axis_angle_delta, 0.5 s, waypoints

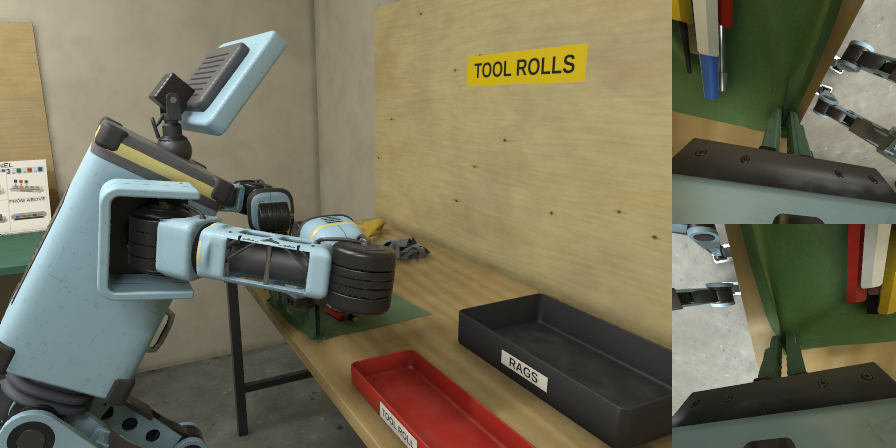R 368 -156 13, 0 1 -100, 99 15 0, 8. L 349 52 13, 0 -1 -100, -99 -14 1, 10. Base. Camera 11 -1136 501, 37 90 -24, 92 -39 -2

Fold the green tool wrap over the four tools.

right position: 0.6 0.0 -0.2; gripper: 0.5
left position: 0.6 0.1 -0.2; gripper: 0.0
base: 0.0 0.0 0.0
